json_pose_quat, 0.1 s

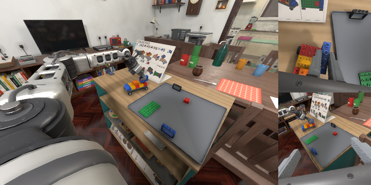R 340 -135 380, 51 77 -38, 85 -53 4, 110. L 554 487 112, 59 -17 -79, -26 -96 1, 14. Base. Head 46 36. Camera 101 63 429, 56 58 -59, 72 -70 0
{"right": {"position": [0.340, -0.135, 0.380], "rotation": [0.253, -0.721, -0.413, -0.495], "gripper": 0.110}, "left": {"position": [0.554, 0.487, 0.112], "rotation": [0.050, 0.937, -0.123, 0.322], "gripper": 0.014}, "base": [0.000, 0.000, 0.000], "head": [0.802, 0.629]}

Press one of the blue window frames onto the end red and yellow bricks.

{"right": {"position": [0.340, -0.134, 0.381]}, "left": {"position": [0.555, 0.490, 0.104], "rotation": [0.050, 0.937, -0.127, 0.322], "gripper": 0.000}}
